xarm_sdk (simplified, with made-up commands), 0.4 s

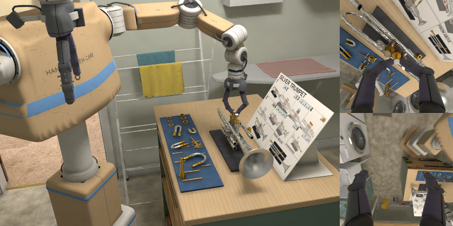R 297 -258 569, 0 0 -100, -57 82 0, 126, tips 0 -74 146, 0 74 147. L 431 470 184, 0 0 -100, 98 -20 0, 11, tips 0 15 144, 0 -12 145. Base. Camera 728 -716 784, -40 80 -44, 91 42 -6
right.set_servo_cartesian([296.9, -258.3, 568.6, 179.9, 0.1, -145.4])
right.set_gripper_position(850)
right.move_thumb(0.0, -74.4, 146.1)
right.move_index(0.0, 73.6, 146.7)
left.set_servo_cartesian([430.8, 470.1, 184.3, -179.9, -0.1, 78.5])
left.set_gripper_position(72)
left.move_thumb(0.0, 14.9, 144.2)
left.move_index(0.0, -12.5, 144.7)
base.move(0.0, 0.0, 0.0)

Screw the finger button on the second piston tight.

right.set_servo_cartesian([297.0, -258.3, 568.6, 179.8, 0.1, -145.4])
left.set_servo_cartesian([431.0, 469.8, 184.8, -179.8, 0.0, 126.6])
left.set_gripper_position(76)
left.move_thumb(0.0, 15.2, 144.1)
left.move_index(0.0, -12.7, 144.4)
